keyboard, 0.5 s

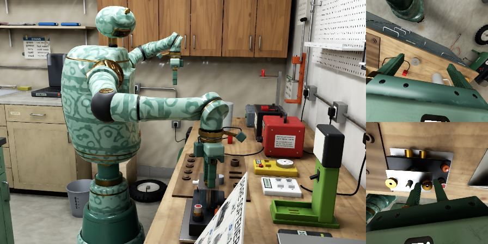R 80 398 908, 0 100 0, 20 0 -98, 33. L -41 232 1830, 0 100 0, -4 0 100, 110. Base. Camera 542, 0 24 97, 100 -1 0

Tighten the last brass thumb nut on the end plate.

R> r1 e7 x16
